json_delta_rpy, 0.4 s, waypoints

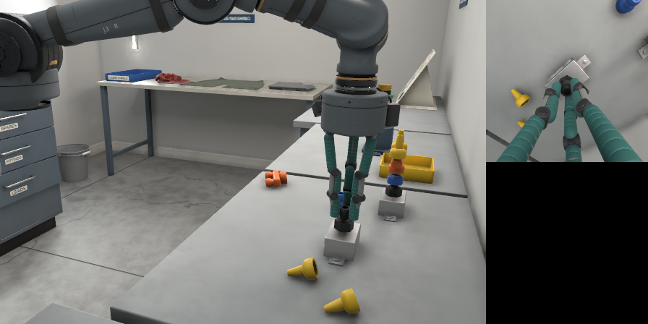R 395 -561 75, 0 0 -100, 100 0 0, 20. Camera -302 -646 369, 89 35 -30, 37 -93 1

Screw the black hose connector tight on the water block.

{"arm": {"position": {"x": 0.0, "y": -0.1, "z": 0.1}, "rotation": {"roll": 0.1, "pitch": 0.0, "yaw": -49.6}, "grip": 0.10}}
